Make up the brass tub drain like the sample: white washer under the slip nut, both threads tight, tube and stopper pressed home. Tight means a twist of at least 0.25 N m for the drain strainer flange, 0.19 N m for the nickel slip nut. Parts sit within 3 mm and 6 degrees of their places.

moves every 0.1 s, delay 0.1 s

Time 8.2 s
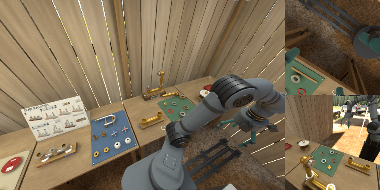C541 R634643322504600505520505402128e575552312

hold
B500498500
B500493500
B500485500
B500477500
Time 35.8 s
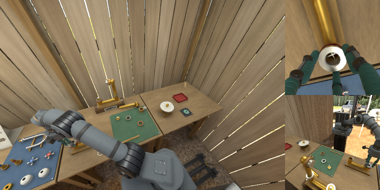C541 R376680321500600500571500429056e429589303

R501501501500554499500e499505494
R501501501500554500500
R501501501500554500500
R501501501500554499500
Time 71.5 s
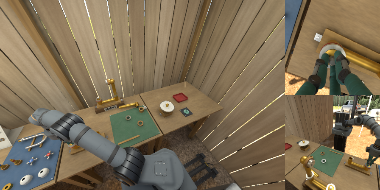C541 R376678321500600500497500600015e429590300

hold
hold
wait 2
R502490501500498501540
R505481501501495502540
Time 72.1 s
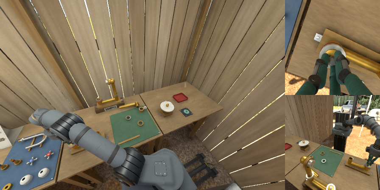C541 R376678321500600500497500600016e429590300

R512478499502493504540
R519482496502491506539
R523489495503490506500
R526495495504488506500
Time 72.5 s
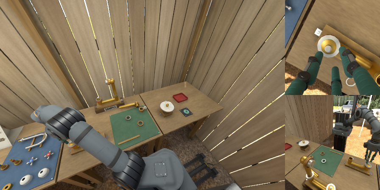C541 R382669321492600502485496599045e436577297

R531501494504485505500
R537505494505481504500
R543512493505477501500
R547519491504474497500
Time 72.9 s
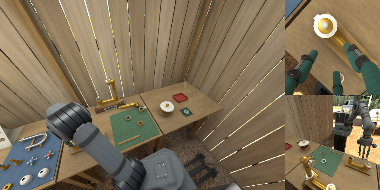C541 R397670318482598506460487591063e450564290

R547526491502473492500
R544532492500474488500
R536535494498479487500
R526534495498485489500
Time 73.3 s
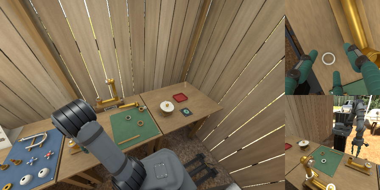C541 R417682315492600502427492568063e454562292

R516526496498491494500
R507516498499495497500
R503507500
R500502500
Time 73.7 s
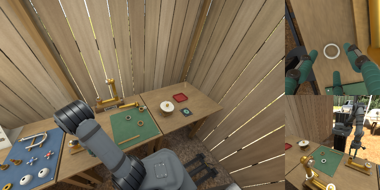C541 R422692313500600500418500558063e448568296

hold
hold
R501510499
R502521498
R501526499
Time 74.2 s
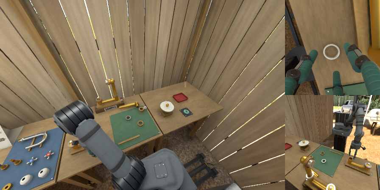C541 R423694313500600500419500558063e447569297

R500524500
R500514500
hold
hold
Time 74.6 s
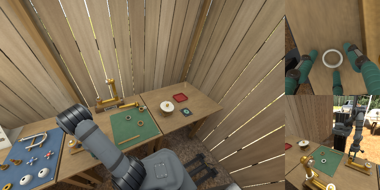C541 R423703313500600500419501558063e443576300

R500500500500500500475
hold
hold
hold
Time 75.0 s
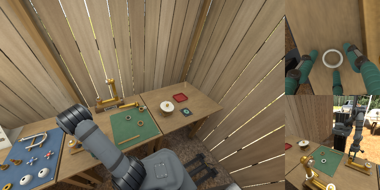C541 R423703313500600500419501558059e443576300

hold
hold
hold
hold
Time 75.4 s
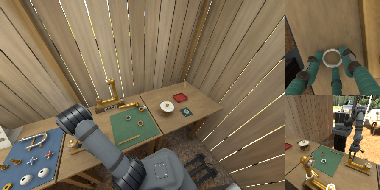C541 R423703313500600500419501558042e443576300

R500490500
R499477501500501501500
R499461504501503504500
R497449508502506506500
